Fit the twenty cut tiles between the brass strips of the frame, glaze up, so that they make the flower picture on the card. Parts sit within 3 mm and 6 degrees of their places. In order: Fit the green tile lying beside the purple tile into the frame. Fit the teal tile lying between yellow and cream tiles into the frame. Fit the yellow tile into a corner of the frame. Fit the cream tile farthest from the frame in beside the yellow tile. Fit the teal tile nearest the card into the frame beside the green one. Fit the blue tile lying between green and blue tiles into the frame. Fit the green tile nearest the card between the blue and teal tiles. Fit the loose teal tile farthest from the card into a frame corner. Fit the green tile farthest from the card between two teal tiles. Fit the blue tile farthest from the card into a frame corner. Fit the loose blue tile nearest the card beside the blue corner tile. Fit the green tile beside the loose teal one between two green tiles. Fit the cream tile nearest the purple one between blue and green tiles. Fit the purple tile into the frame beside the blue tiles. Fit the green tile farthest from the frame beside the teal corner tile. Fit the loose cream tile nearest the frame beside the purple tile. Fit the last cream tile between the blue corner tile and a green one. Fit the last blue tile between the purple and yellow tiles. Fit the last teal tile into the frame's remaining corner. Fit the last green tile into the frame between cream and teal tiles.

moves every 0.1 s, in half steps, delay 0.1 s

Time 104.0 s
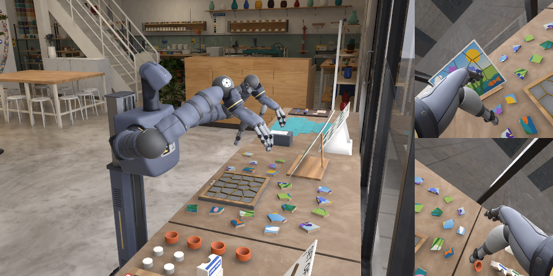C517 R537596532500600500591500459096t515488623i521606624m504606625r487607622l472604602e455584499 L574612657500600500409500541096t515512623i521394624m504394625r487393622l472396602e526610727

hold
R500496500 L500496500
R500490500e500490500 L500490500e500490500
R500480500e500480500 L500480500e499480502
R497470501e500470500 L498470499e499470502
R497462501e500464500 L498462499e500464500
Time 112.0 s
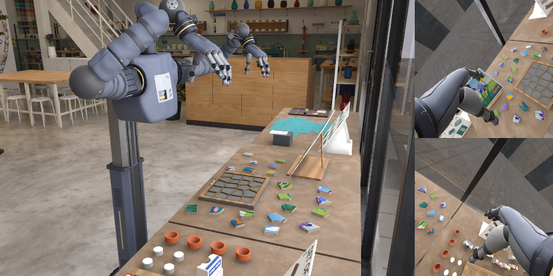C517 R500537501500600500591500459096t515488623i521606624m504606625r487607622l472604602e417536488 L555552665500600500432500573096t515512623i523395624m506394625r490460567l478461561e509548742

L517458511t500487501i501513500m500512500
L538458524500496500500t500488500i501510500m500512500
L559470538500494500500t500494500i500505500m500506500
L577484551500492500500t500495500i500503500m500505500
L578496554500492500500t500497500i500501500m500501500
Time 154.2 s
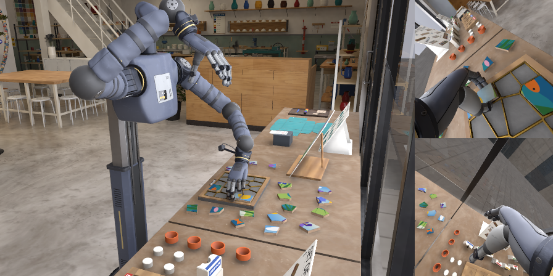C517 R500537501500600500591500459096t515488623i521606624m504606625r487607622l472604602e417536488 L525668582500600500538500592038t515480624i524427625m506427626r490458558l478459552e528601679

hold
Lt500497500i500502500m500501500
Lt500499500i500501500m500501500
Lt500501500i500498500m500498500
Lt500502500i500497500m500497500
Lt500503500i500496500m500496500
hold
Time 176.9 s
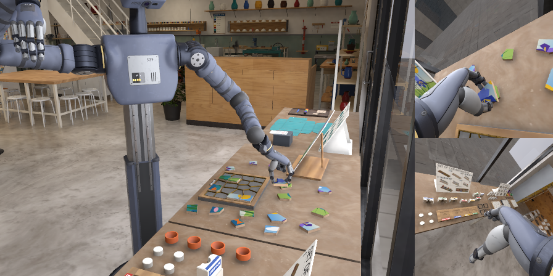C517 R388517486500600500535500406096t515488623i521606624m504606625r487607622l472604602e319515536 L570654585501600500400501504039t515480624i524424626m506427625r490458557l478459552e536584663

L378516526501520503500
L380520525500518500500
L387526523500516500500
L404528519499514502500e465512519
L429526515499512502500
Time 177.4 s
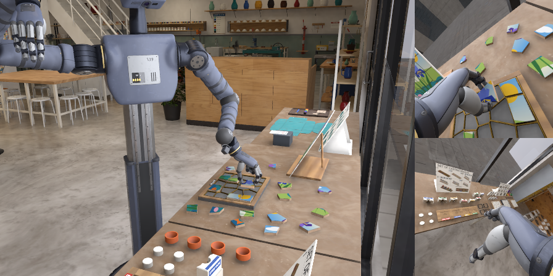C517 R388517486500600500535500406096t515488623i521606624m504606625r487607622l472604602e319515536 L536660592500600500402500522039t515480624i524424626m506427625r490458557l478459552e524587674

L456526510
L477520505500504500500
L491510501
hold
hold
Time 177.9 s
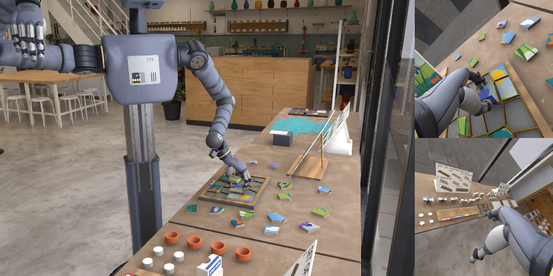C517 R388517486500600500535500406096t515488623i521606624m504606625r487607622l472604602e319515536 L529664594501600500403501525039t515480624i524424626m506427625r490458557l478459552e520588675

Lm500503499
hold
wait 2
L502502501
L504506501500498500500
L504514499
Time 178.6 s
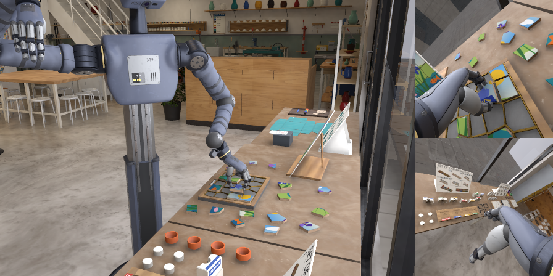C517 R388517486500600500535500406096t515488623i521606624m504606625r487607622l472604602e319515536 L529664594500600500403500525039t515480624i524424626m506428625r490458557l478459552e520588675

L502520501
L500518500
L500510500
hold
hold
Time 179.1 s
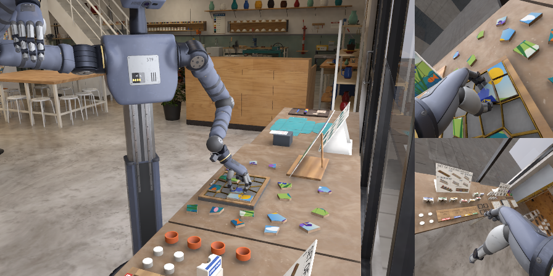C517 R388517486500600500535500406096t515488623i521606624m504606625r487607622l472604602e319515536 L530668594500600500403500524039t515480624i524424626m506428625r490458557l478459552e519590674

Lt500495499i500504499m500502499
Lt500498500i500501500m500501500
L500500500t500501500i500499500m500499500
Lt500502500i500498500m500497500
Lt500503500i500496500m500496500
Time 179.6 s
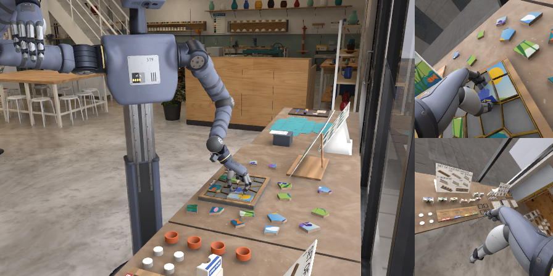C517 R388517486500600500535500406096t515488623i521606624m504606625r487607622l472604602e319515536 L530668594500600500403500524042t515482625i524423626m506427625r490458557l478459552e519590674

Lt500504500i500496500m500496500
Li500498500m500496500r500501503l501502502
Li500501500r500503503l501502503
Lr500501506l500501505
hold
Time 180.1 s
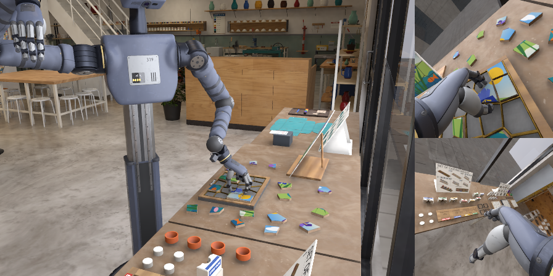C517 R388517486500600500535500406096t515488623i521606624m504606625r487607622l472604602e319515536 L530668594500600500403500524049t515486625i524421626m506421625r490461561l479461555e519590674

Lr500500503l500500503
Lr500500502
Lr500500502l500500502
L500496500t500504500i500496500m500496501
L504480501t500512500i500487500m500487501
L513462505t500514500i500486500m500486500l501500501
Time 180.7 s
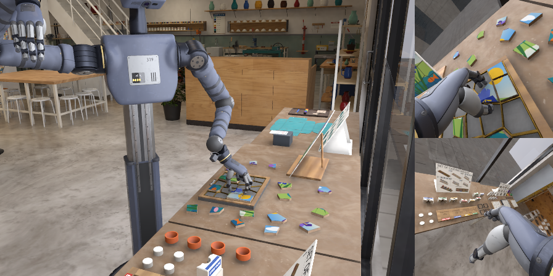C517 R388517486500600500535500406096t515488623i521606624m504606625r487607622l472604602e319515536 L530666594500600500403500524060t515490625i524416626m506416626r490460566l478461559e520589675

L538456514502498501500e538464514
L565460521502496501500e551452516
L594472529500494500500e555442518
L611486535500492500500e553438517
L620496539500492500500e549438511
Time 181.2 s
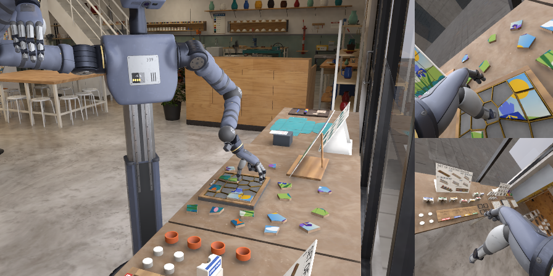C517 R388517486500600500535500406096t515488623i521606624m504606625r487607622l472604602e319515536 L546658599500600500402500521079t515501625i524406626m506406625r490460566l479461560e529579678

L620502539500492500500e540446506
L616512537500494500500e532462499
L611524535500494500500e524478492
L594532529500494500500e515496486
L573532522501494498500e508508484
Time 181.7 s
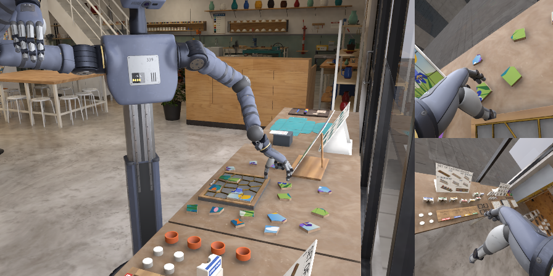C517 R388517486500600500535500406096t515488623i521606624m504606625r487607622l472604602e319515536 L578661609499600500401499515079t515501625i524406626m506406625r490460566l479461560e540567679

L545530516e501514485
L524524509
L509514503
hold
L497500501
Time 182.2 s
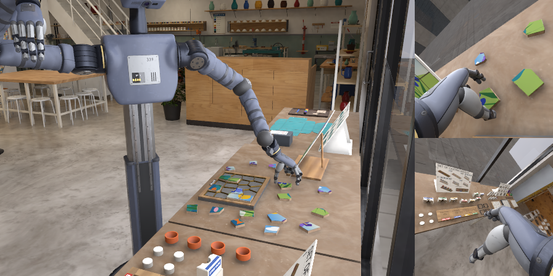C517 R388517486500600500535500406096t515488623i521606624m504606625r487607622l472604602e319515536 L587667612500600500401500513079t515501625i524406626m506406625r490460566l479461560e540570675

hold
hold
hold
L499504510
L498508518500502500500
L498514516
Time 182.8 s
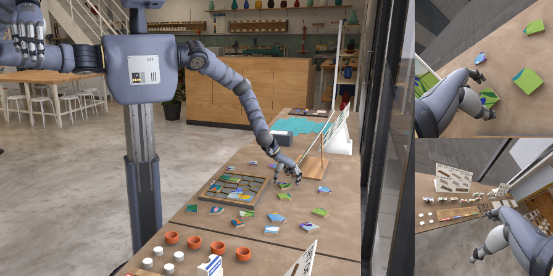C517 R388517486500600500535500406096t515488623i521606624m504606625r487607622l472604602e319515536 L586668614500600501401500513079t515501625i524406626m506406625r490460566l479461560e540569677

L500520506498502499500
L500520500
L499514497
hold
hold
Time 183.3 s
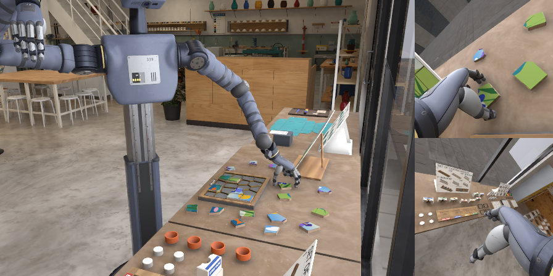C517 R388517486500600500535500406096t515488623i521606624m504606625r487607622l472604602e319515536 L586672615500600500401500514079t515501625i524406626m506406625r490460566l479461560e538572676

hold
Lt500492500i500507500m500508500
Lt500489500i500510500m500512500
Lt500489500i500510500m500512500
Lt500490500i500510500m500510500
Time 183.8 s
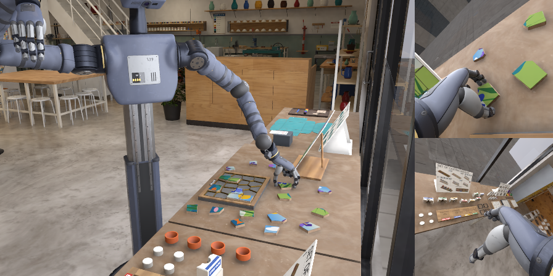C517 R388517486500600500535500406096t515488623i521606624m504606625r487607622l472604602e319515536 L586672615500600500401500514059t515491625i524416626m506417625r490460566l479461560e538572676

Lt500492500i500504500m500505500
Lt500503500i500505500m500499500
Lt500499499i500501499m500502499l500500499
Lt501494499i500502499m500505499r500500497l500500497
Lt501492499
Lt500492500i500503500m500505500r500500497l500500497
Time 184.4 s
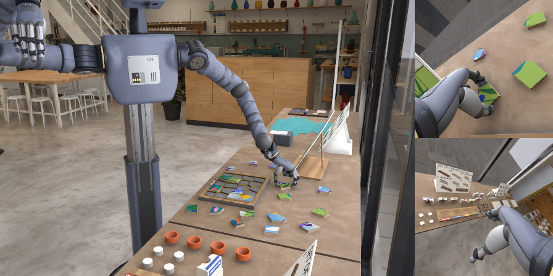C517 R388517486500600500535500406096t515488623i521606624m504606625r487607622l472604602e319515536 L586672615500600500401500514053t515488624i524421625m506420625r490460563l479461557e538572676

Lt500492500r500500497l500500498
Lm500506499r500500497l500500498
Lr500500497l501499498
L498490499500502500500
L494472498500506500500r500499498l500499498
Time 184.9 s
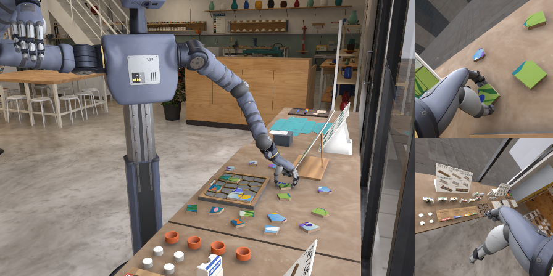C517 R388517486500600500535500406096t515488623i521606624m504606625r487607622l472604602e319515536 L586672615500600500401500515052t515488624i524422625m507420625r491460559l479460554e538572676

L482458491500518500500
L464456483500534500500e526444516
L449464477500546500500r499499499
L439478474499554502500
L435488473499558502500
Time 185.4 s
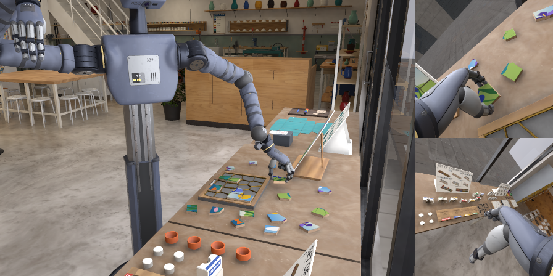C517 R388517486500600500535500406096t515488623i521606624m504606625r487607622l472604602e319515536 L575662610500600500411500546052t515488624i524422625m507420625r490459558l479459553e543560680

L433492474500560500500
L432496476500560500500
L432498478499558502500
L432498478499558502500
L431500479500558500500
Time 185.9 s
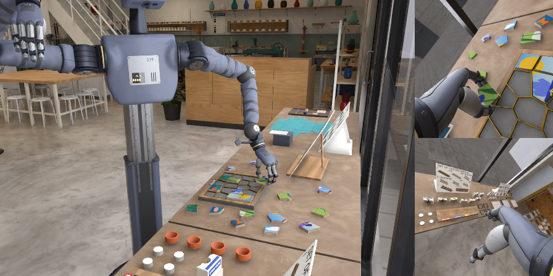C517 R388517486500600500535500406096t515488623i521606624m504606625r487607622l472604602e319515536 L557661603500600500449500586052t515488624i524422625m507420625r490459558l478459553e546554679

L430500481500558500500
L430502483499558502500
L428502483499558502500
L427502484500558500500
L428502487500558500500
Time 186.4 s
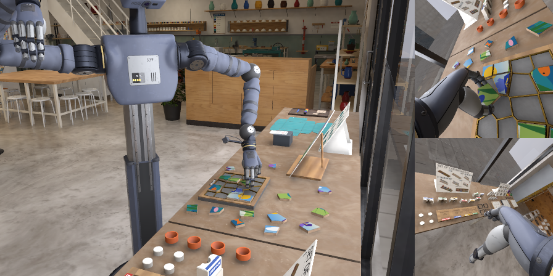C517 R388517486500600500535500406096t515488623i521606624m504606625r487607622l472604602e319515536 L539662599500600500497500600052t515488624i524422625m507420625r490459558l478459553e551553674

L429504490499556502500
L435504498499550502500
L446502508499544502500t499492499r500499500l500500499
L460504511502534501500
L475506510502522501500
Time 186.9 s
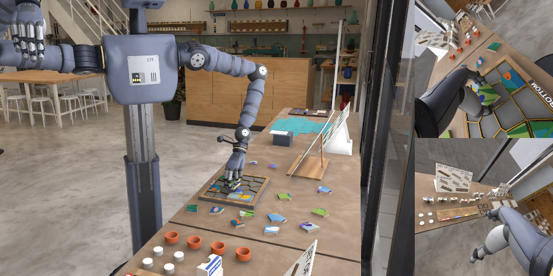C517 R388517486500600500535500406096t515488623i521606624m504606625r487607622l472604602e319515536 L521663599500600500545500589052t515488624i524422625m507420625r490458557l478459552e558552661

L487506508499510502500
L494504504499504502500
L497500501
hold
hold
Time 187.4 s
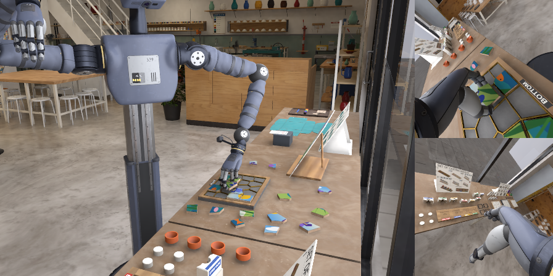C517 R388517486500600500535500406096t515488623i521606624m504606625r487607622l472604602e319515536 L520664599500600500550500587052t514488624i524422625m507420625r490458558l478459552e558552660

hold
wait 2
L497502501500498500500
L495506502500496500500
L495514502
L497520501
